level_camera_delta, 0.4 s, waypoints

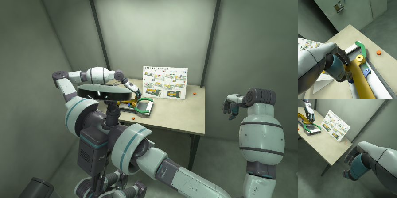R 409 690 613, -1 100 0, -1 0 100, 28, tips 22 33 153, 34 82 155, 9 82 154. L -191 971 1103, 0 100 1, -97 0 26, 35, tips 21 -31 153, 34 -81 154, 9 -92 156. Base. Camera 1075, -4 67 74, 100 6 0

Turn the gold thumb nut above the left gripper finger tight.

R499500500500501499501t500500500m500500500 L519501488499500500496t500500500i500497501m500512497 B500499500
